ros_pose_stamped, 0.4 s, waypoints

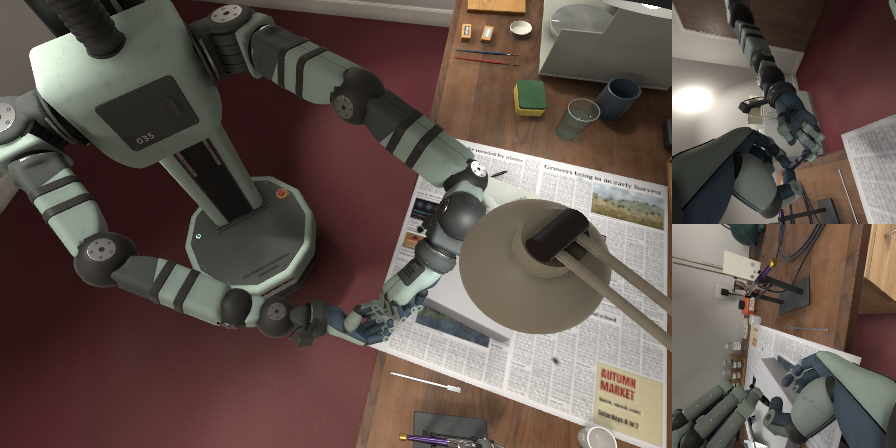R 651 212 870, 12 96 25, 64 12 -76, 9, tips 15 24 91, 14 55 92, 6 37 63, -8 34 55. L 669 226 887, 52 -21 -83, 16 98 -15, 0, tips 15 -30 90, 17 -44 92, 5 -37 55, -8 -36 49. Camera 744 114 1522, -41 14 -90, 48 87 -9
right_pose: {position: {x: 0.6512, y: 0.2118, z: 0.8698}, orientation: {x: -0.590, y: -0.166, z: -0.305, w: 0.729}}
right_gripper: {position: 0.0089}
right_thumb: {thumb_x: 0.0145, thumb_y: 0.0242, thumb_z: 0.0905}
right_index: {index_x: 0.0145, index_y: 0.0548, index_z: 0.0916}
right_middle: {middle_x: 0.0055, middle_y: 0.0367, middle_z: 0.0625}
right_ring: {ring_x: -0.0082, ring_y: 0.0338, ring_z: 0.0555}
left_pose: {position: {x: 0.6686, y: 0.2258, z: 0.8874}, orientation: {x: 0.055, y: 0.955, z: -0.094, w: 0.277}}
left_gripper: {position: 0.0000}
left_thumb: {thumb_x: 0.0146, thumb_y: -0.0297, thumb_z: 0.0902}
left_index: {index_x: 0.0166, index_y: -0.0440, index_z: 0.0915}
left_middle: {middle_x: 0.0054, middle_y: -0.0369, middle_z: 0.0547}
left_ring: {ring_x: -0.0085, ring_y: -0.0356, ring_z: 0.0486}

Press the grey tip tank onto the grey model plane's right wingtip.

right_pose: {position: {x: 0.6509, y: 0.2103, z: 0.8705}, orientation: {x: -0.590, y: -0.166, z: -0.305, w: 0.729}}
right_gripper: {position: 0.0087}
right_thumb: {thumb_x: 0.0146, thumb_y: 0.0245, thumb_z: 0.0902}
right_index: {index_x: 0.0149, index_y: 0.0543, index_z: 0.0915}
right_middle: {middle_x: 0.0055, middle_y: 0.0364, middle_z: 0.0622}
right_ring: {ring_x: -0.0082, ring_y: 0.0339, ring_z: 0.0552}
left_pose: {position: {x: 0.6678, y: 0.2237, z: 0.8874}, orientation: {x: 0.054, y: 0.955, z: -0.094, w: 0.276}}
left_thumb: {thumb_x: 0.0152, thumb_y: -0.0340, thumb_z: 0.0883}
left_index: {index_x: 0.0170, index_y: -0.0402, index_z: 0.0895}
left_middle: {middle_x: 0.0054, middle_y: -0.0369, middle_z: 0.0552}
left_ring: {ring_x: -0.0084, ring_y: -0.0352, ring_z: 0.0489}
